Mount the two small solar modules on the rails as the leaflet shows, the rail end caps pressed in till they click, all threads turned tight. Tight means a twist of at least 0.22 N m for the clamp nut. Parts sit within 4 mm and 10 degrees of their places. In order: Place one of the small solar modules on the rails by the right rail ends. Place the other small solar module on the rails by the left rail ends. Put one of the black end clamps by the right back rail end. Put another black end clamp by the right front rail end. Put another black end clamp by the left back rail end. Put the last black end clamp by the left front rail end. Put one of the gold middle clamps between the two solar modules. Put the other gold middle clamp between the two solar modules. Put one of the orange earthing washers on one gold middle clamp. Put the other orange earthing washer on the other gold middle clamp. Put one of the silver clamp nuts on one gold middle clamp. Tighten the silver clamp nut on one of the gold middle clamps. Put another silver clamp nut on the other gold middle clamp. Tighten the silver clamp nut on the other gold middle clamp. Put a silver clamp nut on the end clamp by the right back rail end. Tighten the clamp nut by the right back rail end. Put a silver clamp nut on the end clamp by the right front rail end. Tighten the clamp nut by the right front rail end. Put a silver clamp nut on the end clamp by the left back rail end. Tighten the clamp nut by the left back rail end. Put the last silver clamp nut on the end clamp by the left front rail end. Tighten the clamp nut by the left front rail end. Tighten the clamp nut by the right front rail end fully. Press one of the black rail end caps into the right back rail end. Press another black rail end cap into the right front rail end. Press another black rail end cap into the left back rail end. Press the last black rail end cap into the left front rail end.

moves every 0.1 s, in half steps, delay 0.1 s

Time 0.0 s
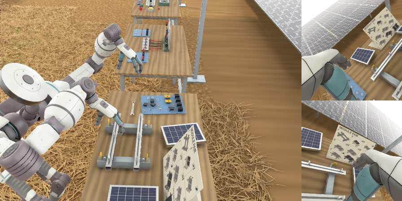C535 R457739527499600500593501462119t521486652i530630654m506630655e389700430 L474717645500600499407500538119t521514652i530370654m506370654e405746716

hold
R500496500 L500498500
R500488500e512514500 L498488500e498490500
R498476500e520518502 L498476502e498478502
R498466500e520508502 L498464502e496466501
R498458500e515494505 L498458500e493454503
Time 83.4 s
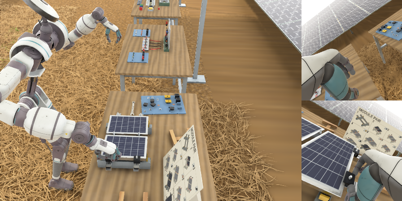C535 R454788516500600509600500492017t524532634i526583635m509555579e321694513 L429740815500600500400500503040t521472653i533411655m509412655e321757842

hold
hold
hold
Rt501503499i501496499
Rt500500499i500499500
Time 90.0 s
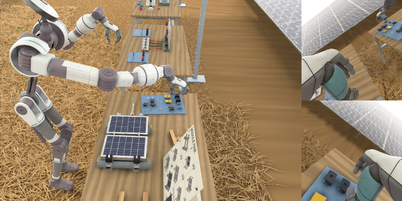C535 R563796691500600500600500507026t524526633i525590635m508554593e442724623 L429740815500600500400500503040t521472653i533411655m509412655e321757842

R500530500
R502534500
R500536500
R500528500
R500524498
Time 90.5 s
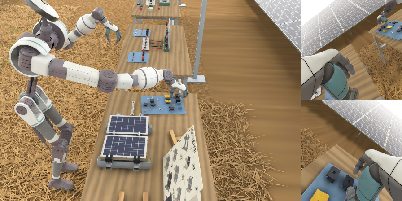C535 R563803691500600500600500507026t524526633i525590635m508554593e442728625 L429740815500600500400500503040t521472653i533411655m509412655e321757842

R500524500
R500520500
R500512500
R500504500
R500502500
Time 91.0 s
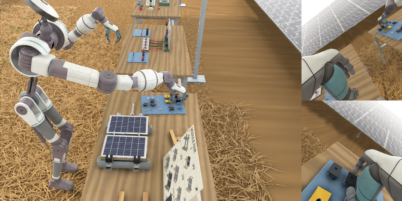C535 R563808690500600500600500507026t524526633i525590635m508554593e441731627 L429740815500600500400500503040t521472653i533411655m509412655e321757842

Rt500502500i500498500
Rt500505500i500495500
Rt500505500
Rt500504500i501495500
Ri501495500
Rt500497500i500500501
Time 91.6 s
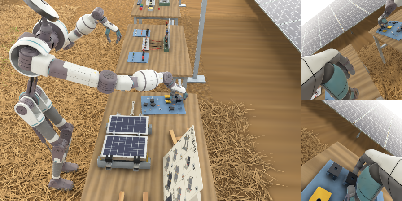C535 R563808690500600500600500507019t524530633i525585635m508554593e441731627 L429740815500600500400500503040t521472653i533411655m509412655e321757842

Rt500500499i500498499m500500499
Rt501505498i501495498m500500496
Rt501508498i501493497
Rm500500496
Rt500508498i501492497m500500496
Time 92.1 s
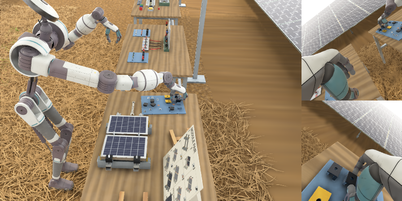C535 R563808690500600500600500507017t524531633i526583635m508554589e441731627 L429740815500600500400500503040t521472653i533411655m509412655e321757842

Rm500500496
Ri501491498m500500496
Rm500500496
R500494500
R500486500m500500496
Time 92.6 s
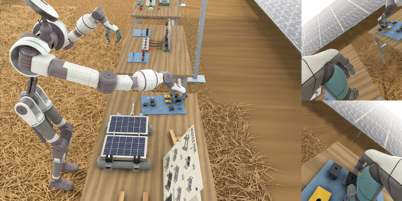C535 R563808690500600500600500507017t524532633i526583636m509555582e441731627 L429740815500600500400500503040t521472653i533411655m509412655e321757842

R500472500
R498464500e507476485
R493458493500492500500i502491496m500501499
R483458483500480500500
R466462463500458502500
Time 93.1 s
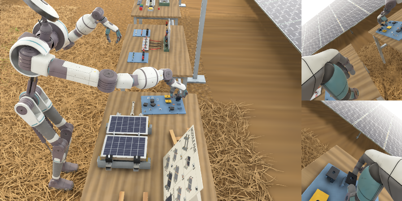C535 R562800690501600500599499511017t524532633i526583635m509555579e442726620 L429740815500600500400500503040t521472653i533411655m509412655e321757842

R451466446500438502500e482494385
R442472437502426500500e477492382
R440474436502424500500e473496400
R440476438502424502500e473506422
R440480440501424504500e476514441
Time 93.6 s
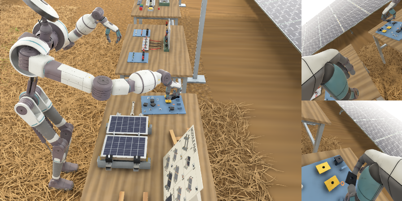C535 R549792676502600499577499563017t524532633i526583635m509555579e436725593 L429739815500600500400500503040t521472653i533411655m509412655e321757842

R442480441501424504500e480514456
R438474436502420502500e483508469
R431472431502414502500e490502478
R428472426501410504500e496494487
R426476426499406504500e503488496
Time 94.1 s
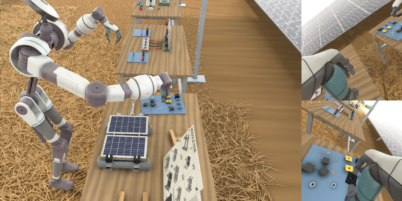C535 R532785659502600500516500599017t524532633i526583635m509555579e431726583 L429740815500600500400500503040t521472653i533411655m509412655e321757842

R428472426499406504500e506480501
R428468426497406504500e506468499
R424472423497406504500e507466495
R424470423497406504500e502468490
R426472424497406506500e499466486
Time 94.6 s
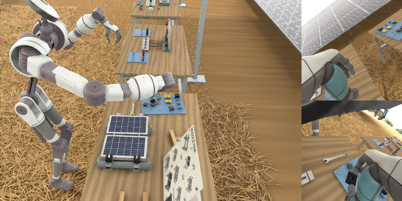C535 R513778640502600501438501578017t524532633i526583635m509555579e431720579 L430740815500600500400500503040t521472653i533411655m509412655e321757842

R428476426497406506500e497444473
R431486431497412504500e492426464
R438498438497422504500e488422463
R454516453497444504500e492440478
R471532470497464504500e497466491
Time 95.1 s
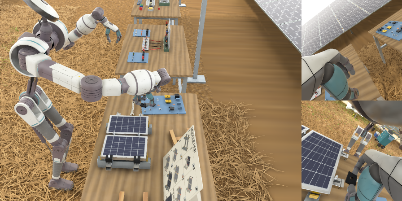C535 R496774622501600501401501514017t524532633i526583635m509556579e428704570 L429740815500600500400500503040t521472653i533411655m509412655e321757842

R488530488498482502500e502480500
R497526495e503490505
R500512500e503494505
R500502500
hold
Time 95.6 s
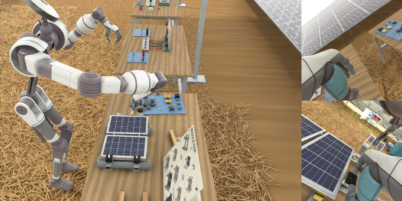C535 R493780620500600500400500502017t524532633i526583635m509556579e428701570 L430740815500600500400500503040t521472653i533411655m509412655e321757842

hold
hold
hold
R503504496500502500500
R504508491
R504510487500504500500
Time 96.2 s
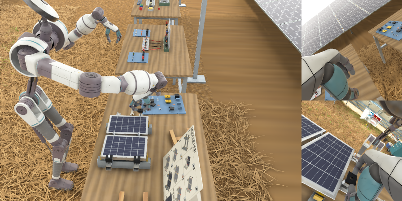C535 R493781619500600500400500503017t524532633i526583635m509556579e428702570 L429740815500600500400500503040t521472653i533411655m509412655e321757842

R504508487
R503504492500502500500
hold
hold
hold
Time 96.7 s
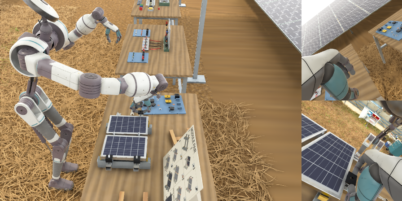C535 R494782617500600500400500505017t524532633i526583635m509556579e428703570 L429740815500600500400500503040t521472653i533411655m509412655e321757842

hold
R500500498
hold
hold
R500502500
R500506500
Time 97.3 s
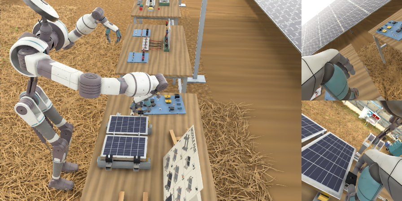C535 R494782617500600500400500505017t524532633i526583635m509556579e428703569 L429740815500600500400500503040t521472653i533411655m509412655e321757842

R500512500
R500514500
R500516500
R500518500
R500518500
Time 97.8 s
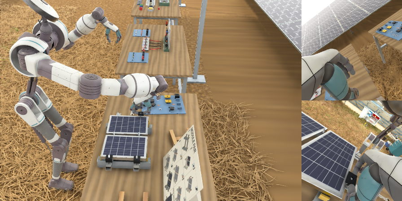C535 R494786617500600500400500505017t524532633i526583635m509556579e428705570 L429740815500600500400500503040t521472653i533411655m509412655e321757842

R500514500t502507498i501492497
R500510500
hold
hold
hold
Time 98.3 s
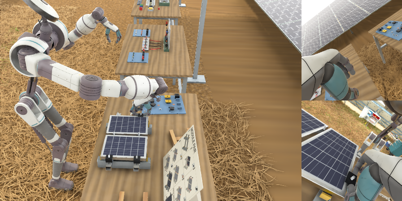C535 R494788617500600500400500505017t525532633i526583635m509556579e428706570 L429740815500600500400500503040t521472653i533411655m509412655e321757842

Rt500504499i500496499
Rt499500500i500499500
Rt500499500i500501500
hold
Rt500499499i500500499
Rt500498500i500501500
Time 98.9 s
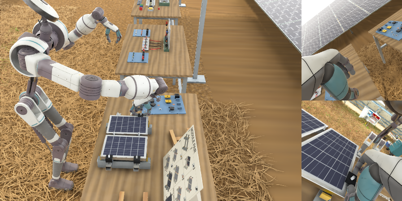C535 R494788617500600500400500505019t525531634i526585636m509556579e428706570 L429740815500600500400500503040t521472653i533411655m509412655e321757842

Rt501494500i500505500m500500501
Rt500493500i499507499m500499506
Rt500494500i499505499m500500507
Rt500496500i499502500m500500507
Rm500500507
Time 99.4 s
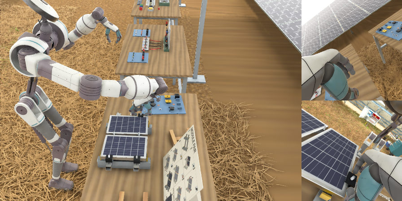C535 R494788617500600500400500505029t524523633i525591635m509555584e428706570 L429740815500600500400500503040t521472653i533411655m509412655e321757842

R500498500i500499500m500499506
R500492500500502500500t500501500m500500505e502488500
R502480502500504500500t500502500
R506462509500514500500t500504500m500500501
R513446519500528500500
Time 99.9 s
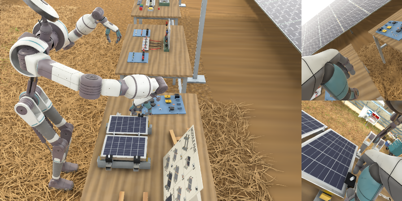C535 R494786617500600500400500507029t524523633i525591635m508555593e428703570 L429740815500600500400500503040t521472653i533411655m509412655e321757842

R526440535502548500500
R539448552502566500500e510488514
R551470566502576500500e514496523
R561492576500580500500e515506527
R564512583502580500500e515518527
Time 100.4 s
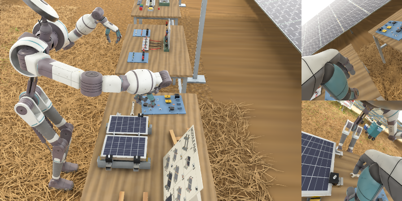C535 R504774629500600499417500556027t524525633i525590635m509554593e431701575 L429740815500600500400500503040t521472653i533411655m509412655e321757842

R566522587502580500500e512520524
R568520585502582498500e507516516
R566522585503582496500e504512511
R564524585503582496500e504508509
R566520587501580496500e506500513
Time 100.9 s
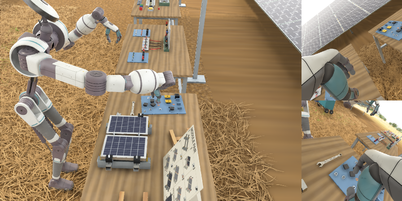C535 R521779652498600499476500597027t524526633i525590635m509554593e434705581 L429740815500600500400500503040t521472653i533411655m509412655e321757842

R566524587501582496500e509494518
R568526587501582496500e511484526
R566520585503578494500e517470540
R561522580501574496500
R557518577501572496500
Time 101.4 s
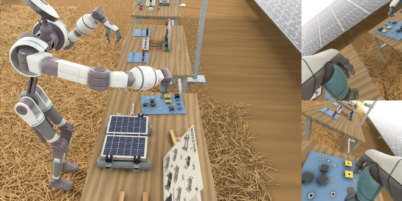C535 R536784672498600499540501592027t524526633i525590635m509554593e438702589 L429740815500600500400500503040t521472653i533411655m509412655e321757842

R552520574501568496500e527444586
R551522568499564496500e526440604
R551518566499562496500e522442624
R551518566499562496500e517456641
R551516564499560496500e511484640
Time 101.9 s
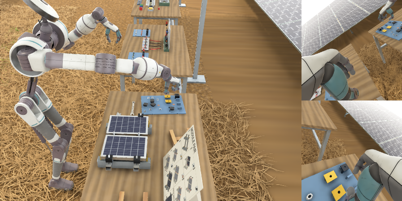C535 R551789692498600501588501548027t524526633i525590635m509554593e445688621 L429740815500600500400500502040t521472653i533411655m509412655e321757842

R548522560496556497500e506526625
R541528552496550497500e501556606
R530524536497534495500e499550573
R515516517497518495500e497532538
R504512503498506498500e499516514
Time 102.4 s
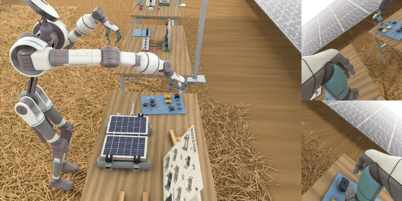C535 R562794705499600501600501509027t524526633i525590635m509554593e446698643 L430740815500600500400500503040t521472653i533411655m509412655e321757842

hold
hold
hold
hold
hold
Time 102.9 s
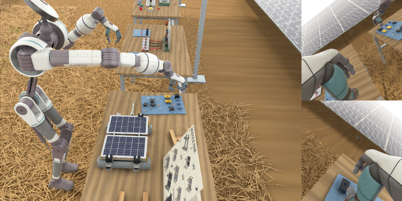C535 R562795705500600500600500507027t524526633i525590635m509554593e446698643 L429740815500600500400500503040t521472653i533411655m509412655e321757842

R500510500
R500520498e500524500
R502532498e498540498
R505536497e498546498
R502536498e498542500
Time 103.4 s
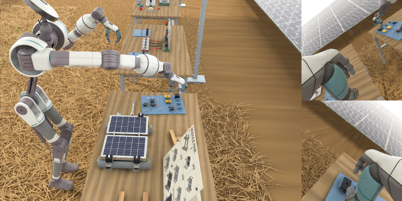C535 R562799705500600500600500507027t524526633i525590635m509554593e445705643 L429740815500600500400500503040t521472653i533411655m509412655e321757842

R500530498e498532502
R500524498e498528502
R500524500e497528504
R500522500e498524502
R502512500e498516500
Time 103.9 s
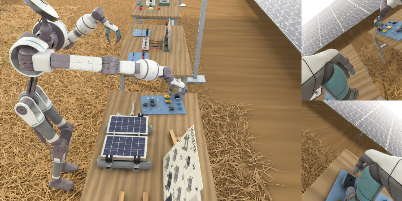C535 R562807704500600500600500507027t524526633i525590635m509554593e445713644 L429740815500600500400500503040t521472653i533411655m509412655e321757842

R500506500
hold
hold
Rt500502500i500498500
Rt500505500i501495500
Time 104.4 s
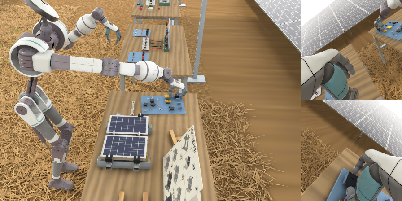C535 R562808704500600500600500507027t524526633i525590635m509554593e444714644 L429740815500600500400500503040t521472653i533411655m509412655e321757842

hold
Rt500504500i501495500
Ri501495500
Rt499500500i500498500
Rt500500499i500498499m500500499
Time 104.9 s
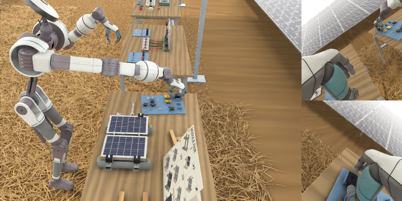C535 R562808704500600500600500508019t524530634i526584635m509554593e444714644 L429740815500600500400500503040t521472653i533411655m509412655e321757842

Rt500504498i500496498m500500496
Rt501507497i501493497
Rt501506498m500500496
Rt501507499i502491498m500500496
Ri501491498m500500496
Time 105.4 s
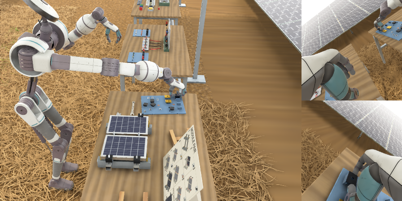C535 R562808704500600500600500507017t525532632i526583635m509554588e444714644 L429740815500600500400500503040t521472653i533411655m509412655e321757842

Rt500507498m500500496
Rm500500496
R500494500
R500486500m500500496e502498490
R500474500e501494484
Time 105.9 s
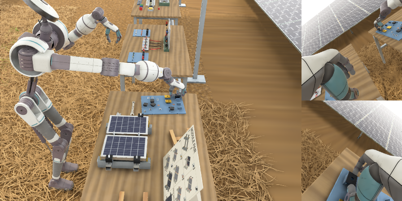C535 R562807704500600500600500508017t524532633i526583635m509555582e445713643 L429740815500600500400500503040t521472653i533411655m509412655e321757842

R498466498500498500500e504486478
R493458493500492500500m500501499
R480460484500484500500
R461466467500470500500
R442468451500454502500
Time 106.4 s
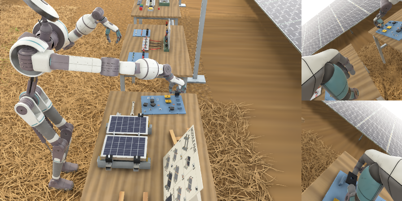C535 R560798702501600500599499516017t524532633i526583636m509555579e446705629 L429740815500600500400500503040t521472653i533411655m509412655e321757842

R426474436502440502500e486470351
R419476431502432502500e476486351
R417478430502432502500e468506362
R416478434502432502500e462524375
R418476434502432502500e457534389
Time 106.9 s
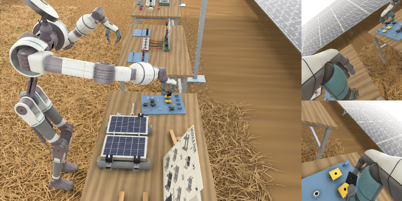C535 R540792686501600499576500564017t524532633i526583636m509556579e439702593 L429740815500600500400500503040t521472653i533411655m509412655e321758842

R417478430501430504500e457540403
R415480430501430504500e458538417
R415480430501428504500e461532432
R415478430501428504500e466524443
R415480430499430504500e470516452
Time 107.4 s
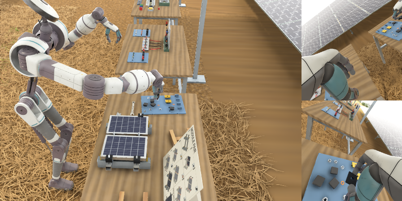C535 R519786669502600500524500597017t524532633i526583636m509556579e428710571 L429740815500600500400500503040t521472653i533411655m509412655e321758842

R415480432499430504500e473510460
R415478432499430504500e476502465
R415480432499430504500e479496470
R415480430499430504500e481494472
R415478430497430504500e481488472
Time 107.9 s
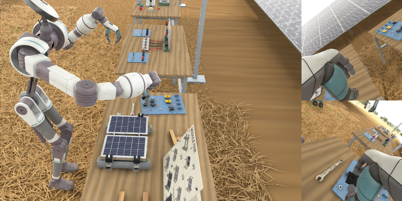C535 R497780651502600501463500593017t524532633i526583636m509556579e421710561 L429740815500600500400500503040t521472653i533411655m509412655e321757842

R415480432497430504500e482486474
R415480432497430506500e480486474
R417478432497430504500e480474474
R415482430497430504500e477470469
R415486430497430504500e475476469
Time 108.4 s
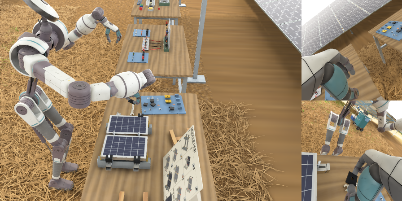C535 R477775635502600501419501559017t524532633i526583636m509556579e415707554 L429740815500600500400500503040t521472653i533411655m509412655e321757842

R420498435497434504500e473488471
R431510443497442504500e472496473
R449526458497456504500e483504483
R468540476497472504500
R486534489
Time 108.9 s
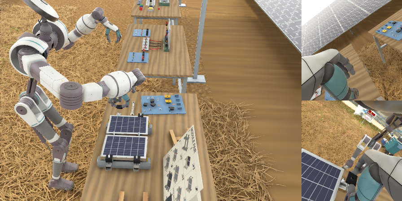C535 R457776619501600501400501507017t524532633i526583636m509556579e407705545 L429740815500600500400500503040t521472653i533411655m509412655e321758842

R496524497498496502500
R500514500
hold
hold
hold
